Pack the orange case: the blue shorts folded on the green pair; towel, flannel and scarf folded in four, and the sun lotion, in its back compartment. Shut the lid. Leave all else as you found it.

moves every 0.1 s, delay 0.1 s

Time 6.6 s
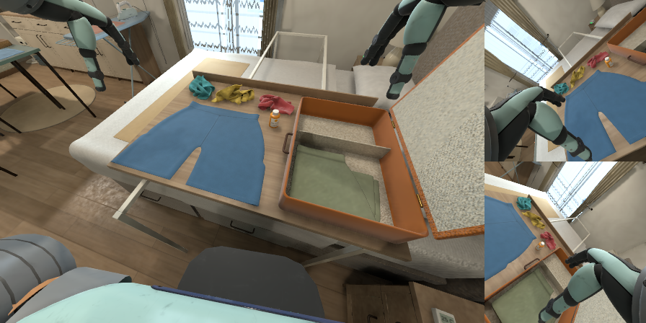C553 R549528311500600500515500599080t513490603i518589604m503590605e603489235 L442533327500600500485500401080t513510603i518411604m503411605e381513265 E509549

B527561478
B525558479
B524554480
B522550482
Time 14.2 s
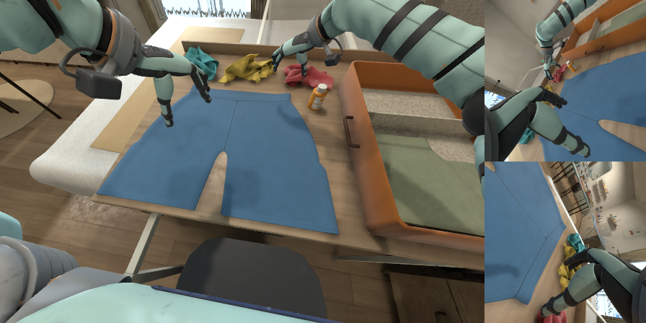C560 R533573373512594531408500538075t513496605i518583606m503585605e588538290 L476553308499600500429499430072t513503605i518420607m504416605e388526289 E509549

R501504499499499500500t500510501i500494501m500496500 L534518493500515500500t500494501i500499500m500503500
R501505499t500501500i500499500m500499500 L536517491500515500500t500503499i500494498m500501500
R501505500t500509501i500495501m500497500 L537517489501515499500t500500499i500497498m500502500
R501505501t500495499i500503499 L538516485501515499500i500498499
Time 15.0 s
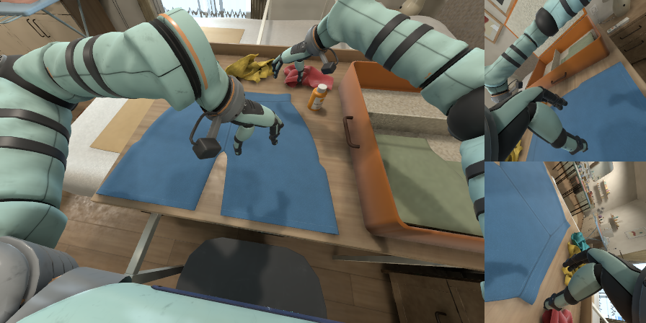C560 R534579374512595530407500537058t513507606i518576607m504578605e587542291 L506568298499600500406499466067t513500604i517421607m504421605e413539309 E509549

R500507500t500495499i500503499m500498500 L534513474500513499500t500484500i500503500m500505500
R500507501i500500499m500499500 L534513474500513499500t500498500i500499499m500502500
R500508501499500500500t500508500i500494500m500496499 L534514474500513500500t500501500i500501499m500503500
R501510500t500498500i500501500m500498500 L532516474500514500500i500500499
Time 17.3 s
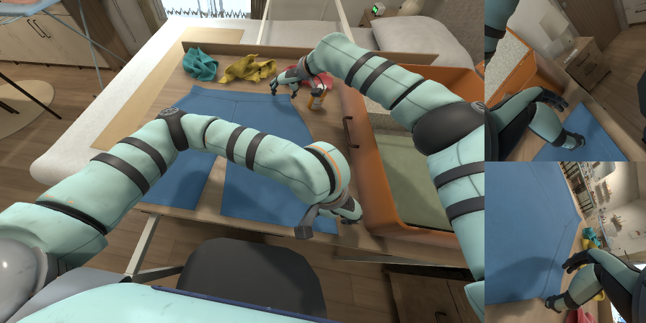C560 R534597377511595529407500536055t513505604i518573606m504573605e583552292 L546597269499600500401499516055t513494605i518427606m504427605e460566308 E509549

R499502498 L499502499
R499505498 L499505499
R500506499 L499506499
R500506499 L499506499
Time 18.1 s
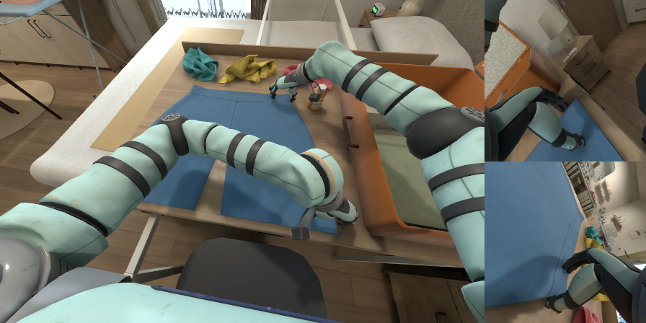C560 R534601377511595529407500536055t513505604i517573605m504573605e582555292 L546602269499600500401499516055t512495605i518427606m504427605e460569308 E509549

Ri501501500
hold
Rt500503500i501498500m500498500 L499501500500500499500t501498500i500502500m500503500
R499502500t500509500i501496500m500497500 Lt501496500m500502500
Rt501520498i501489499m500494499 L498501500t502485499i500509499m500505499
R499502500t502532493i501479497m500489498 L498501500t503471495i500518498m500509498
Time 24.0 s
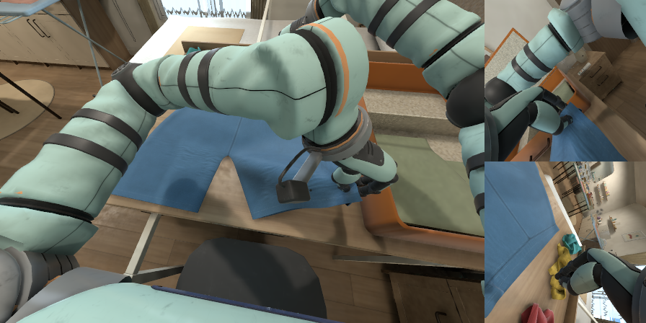C560 R531567377513593534407500536000t512543600i520545606m503541604e581536293 L539562273512599498402512516000t512460601i518450605m502451604e452546313 E509549

R501501496499499501500t498487502i500505501m500507501
R501503496498499501500t498484502i501511502m500509501
R502505496498499501500i500507501
R502506495498499501500t500491501i499507500m500506500
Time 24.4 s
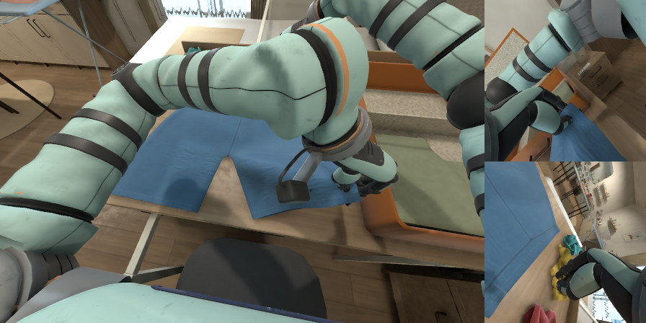C560 R531568376512594533406500535004t511532602i520550608m503547605e582537292 L539562273512599498402512516000t512460601i518450605m502451604e452546313 E509549

R501507495498499501500m500505500
R501507496498499502500t501495501i499503498m500506500
R502507496t501497501 L499498499
R502507495498499501500t501496501i499503499m500505500
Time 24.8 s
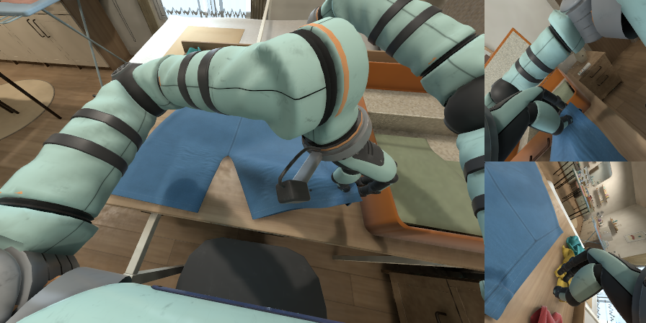C560 R532571375509595530406499533019t511523603i519556607m503554605e584539292 L539562273512599498402512516000t512460601i518450605m502451604e452546313 E509549

R501507495498498501500t501496501i499504500m500505500
R501508496498498501500t501495501i499505500m500505500
R501508496498499501500m500504500
R501509496498499502500t501496500i500505499m500505500
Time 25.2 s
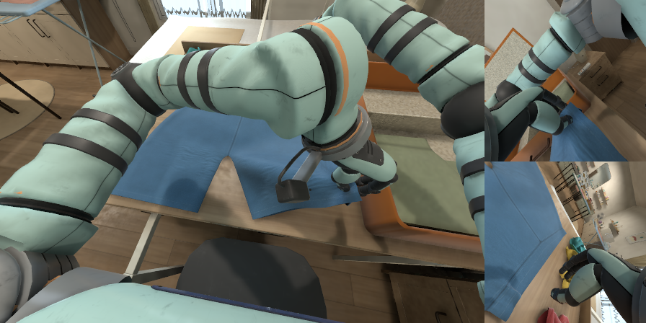C560 R533576374507596527405498531031t512517604i518561606m503561605e585543292 L539562273512599498402512516000t512460601i518450605m502451604e452546313 E509549

R502509496i500503499m500503500
R502509496499499501500t500495500i500505500m500505500
R501509495498499501500t500497500i500503500m500503500
R501509495498499501500t500494500i500506500m500506500
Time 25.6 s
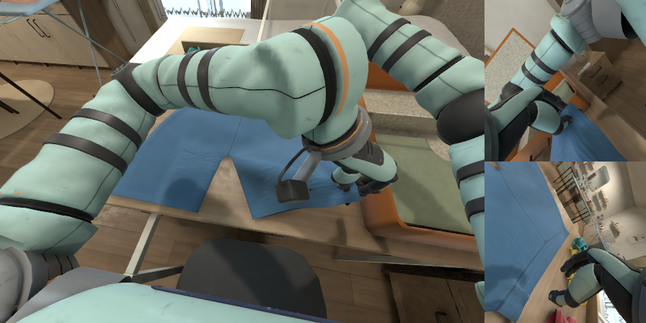C560 R534581372504597525405497530040t513513604i518566605m503566605e586546291 L539562273512599498402512516000t512460601i518450605m502451604e452546313 E509549

R501510496498499501500t500497500i500503500m500503500
R501511496t500494500i500506500m500506500
R501511496499499500500t500497500i500503500m500503500
R502512496499498500500t500493500i500506500m500506500
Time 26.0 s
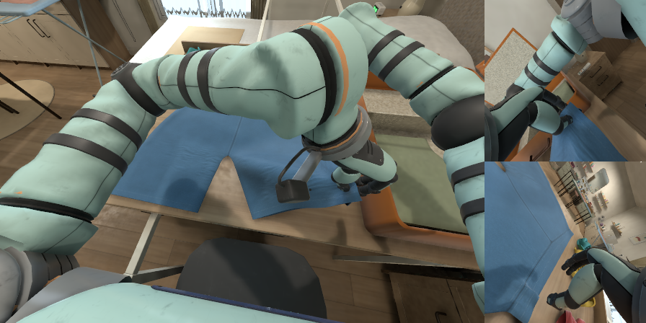C560 R534585371503597522404496529049t513509604i518571605m503570605e587548291 L539562273512599498402512516000t512460601i518450605m502451604e452546313 E509549

R501513496499498501500t500497500i500502500m500503500
R501513497499499501500t500493500i500506500m500506500
R501512497t500497500i500503500m500503500
R500509497499499500500t500495500i500505500m500505500
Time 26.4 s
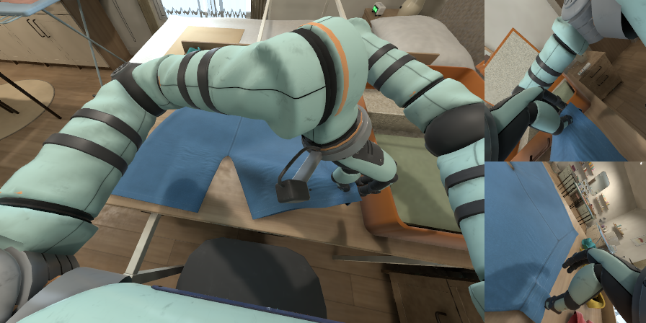C560 R535592370501598521404496527060t512503604i518576606m503576605e587552290 L539562273512599498402512516000t512460601i518450605m502451604e452546313 E509549

R500505497
hold
hold
hold
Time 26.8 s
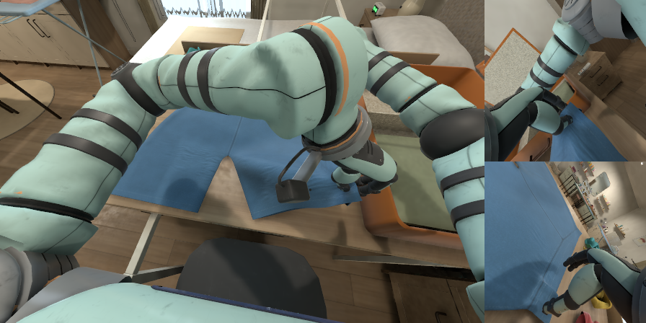C560 R536595370501598520404496526070t512498604i518581606m503581605e587554290 L539562273512599498402512516000t512460601i518450605m502451604e452546313 E509549

R500503499
R500508499499500501500
R500509499
R501509499500500501500
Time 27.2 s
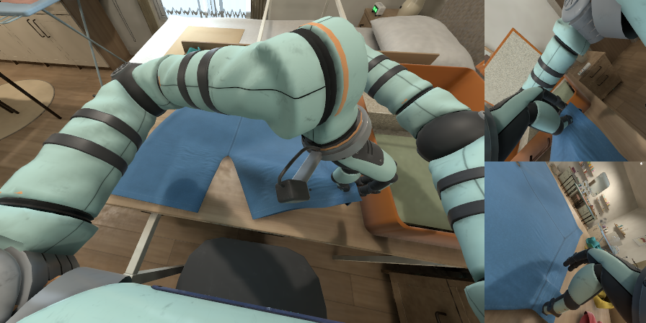C560 R536598370500598519404495526070t512498604i518581606m503581605e586556290 L539562273512599498402512516000t512460601i518450605m502451604e452546313 E509549

R500509498500500501500
R500508498
R500504498
hold
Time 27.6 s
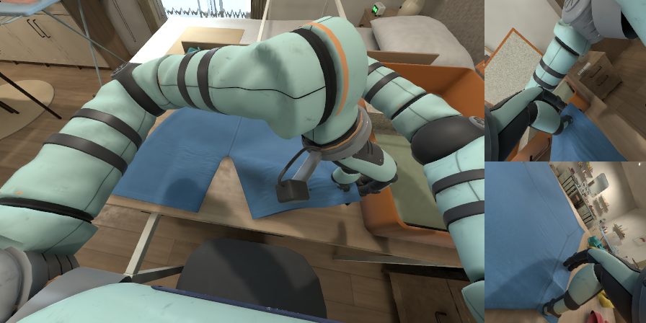C560 R536601370499598519404494526070t511498604i518581606m503581605e586558290 L539562273512599498402512516000t512460601i518450605m502451604e452546314 E509549

Rt502500501
Rt503500501
hold
Rt503500500
Rt503501500i500498500m500498500
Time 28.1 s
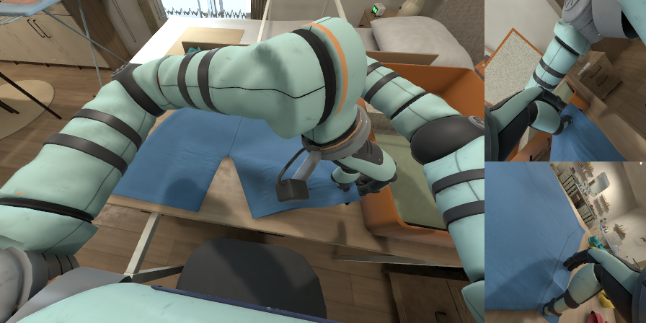C560 R536601370500598519404495526070t511498605i518580606m503581605e586558291 L539562274512599498402512516000t512460601i518450605m502451604e452546314 E509549

R500503500t502507501i500496501
R499503500t502524500i499485500m500491499
Rt503541495i499474498m501486498
R498503500t505545490i499473496m501485498
Rt506537485i500474492m500481496
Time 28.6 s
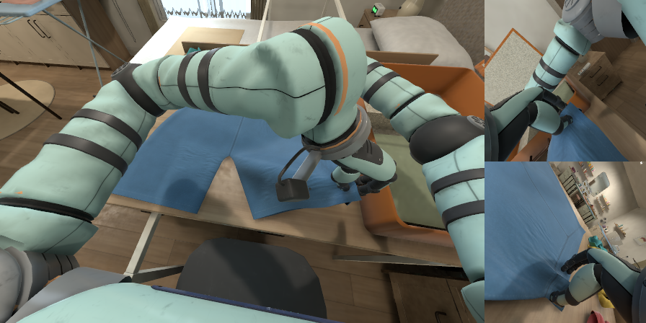C560 R536601370500598519404495526029t511524604i517562605m504569604e585558291 L539562274512599498402512516000t512460601i518450605m502451604e452546314 E509549

R499501500500500501500t503519490i500481493m500484497
R499500499t501502499i500492498m500494500
Rt499489505i500501501m500502503
R499500499t498474506i501513502m500512503
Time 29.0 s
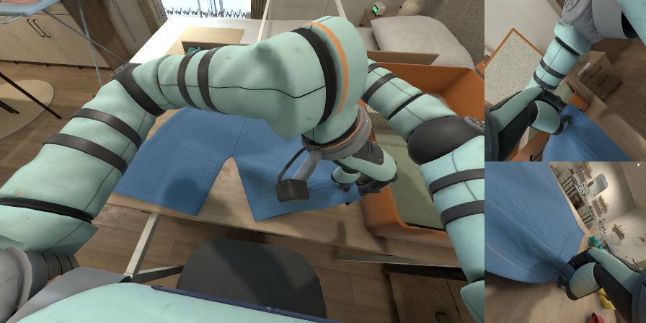C560 R535602370498598519404493526003t514538599i517553603m504555603e585558291 L539562273512599498402512516000t512460601i518450605m502451604e452546314 E509549

R498501499t499480505i501507502m500504502
Rt499480502i501512502m500505501
R498501499t500487501i501506501m500499500
R498502500t501489501
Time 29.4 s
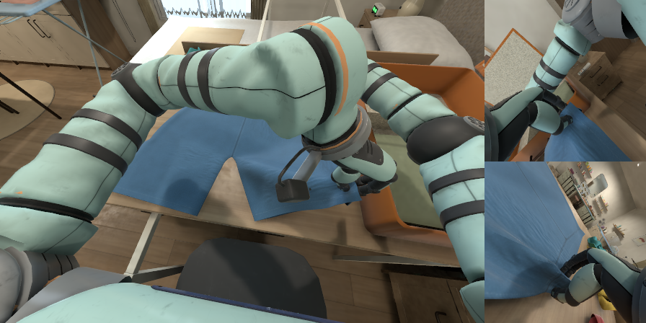C560 R535601371498598519404493526032t512518604i518562605m504563605e584558291 L539562273512599498402512516000t512460601i518450605m502451604e452546314 E509549

Rt501499501i500499500m500497500
R499502499t502508500i499496500
Rt503524495i499486497m500494498
R498502500t505538486i499477493m500489496
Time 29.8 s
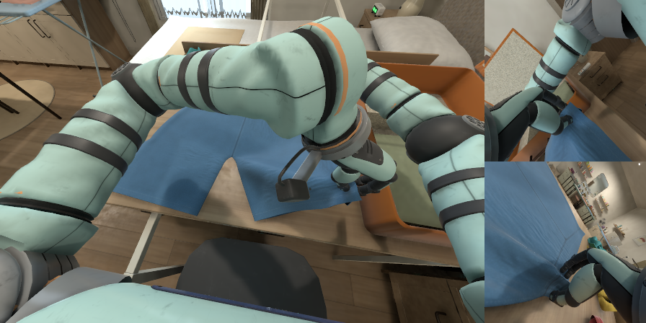C560 R534601371499598519404494526031t511517604i518561605m504560605e584558291 L539562274512599498402512516000t512460601i518450605m502451604e452546314 E509549

Rt506538481i499475490m500487495e495498502
R498500499t504525486i500482492m500489496
R499500499i501481492m500491497
R498500499t505524486i503480492
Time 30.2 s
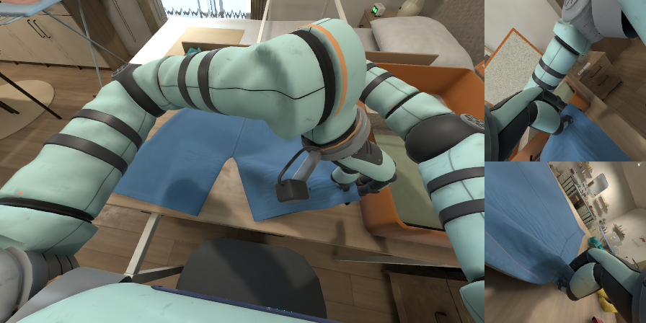C560 R533602371498598519404494526001t513537600i515551603m503551602e583557291 L539563274512599498402512516000t512460601i518450605m502451604e452546314 E509549

Rt504525485i500479491m501490497
R498501499t503526484i497479490m501489496
Rt503527483i498477489m501488495
R498501500t504528483
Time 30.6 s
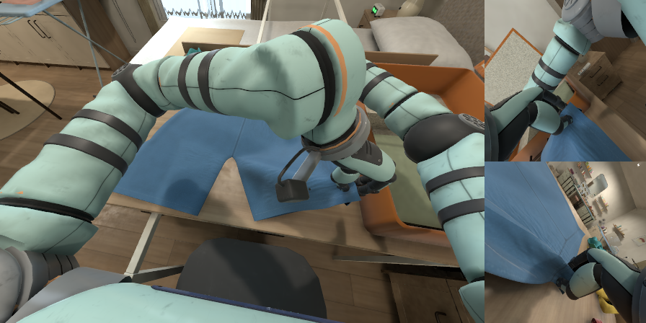C560 R533602371498598519404493526001t514537601i516550604m504550604e583557292 L539563274512599498402512516000t512460601i518450605m502451604e452546314 E509549

Rm500488495
Rt504529482i498476488
hold
Rm502487494
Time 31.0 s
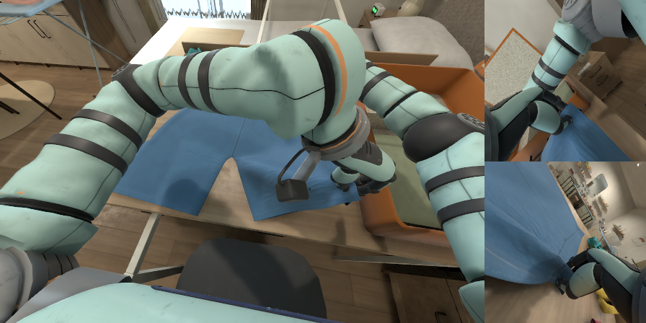C560 R532602372498598519404493526001t515536601i518550604m502549604e582557292 L539563274512599498402512516000t512460601i518450605m502451604e452546314 E509549

Rt504530481
hold
hold
hold
R499497499500500499500 L500496499
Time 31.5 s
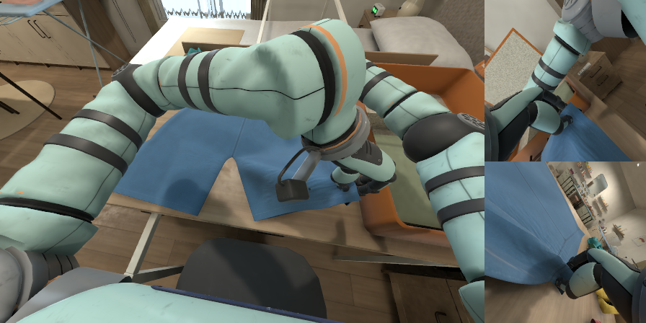C560 R532602372498598519404493526001t515536601i518550604m504549605e582557292 L539563274512599498402512516000t512460601i518450605m502451604e452546314 E509549

R499491499500500498500 L500494499
R499484499500500497500i498475487 L501492499
R499479499501500497500 L501490499
R499477498501500497500 L500489498
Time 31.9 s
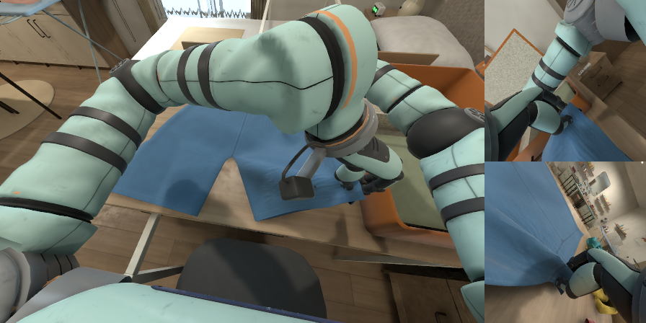C560 R532596371502598519403497526001t515536602i518550605m504549605e583554292 L539560273512599498402512516000t512460601i518450605m502451604e452543313 E509549

R499477498501500497500t504531480m500487493 L500489498
R499478499501501496500 L500489499500500499500
R499478500501500496500 L500489500
R499478500500500496500i498474486 L499490499500500498500
